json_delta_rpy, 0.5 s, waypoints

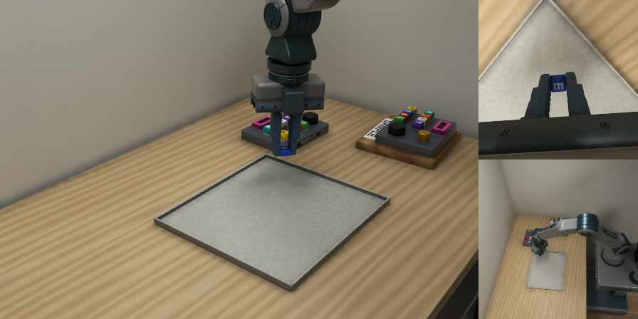R 568 21 887, 0 1 -100, -65 -76 0, 17. Base. Camera 81 780 1318, 54 -71 -45, -79 -62 2

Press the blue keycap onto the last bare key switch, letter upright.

{"arm": {"position": {"x": 18.9, "y": -33.1, "z": -0.2}, "rotation": {"roll": -0.1, "pitch": -0.2, "yaw": 33.2}, "grip": 0.10}}
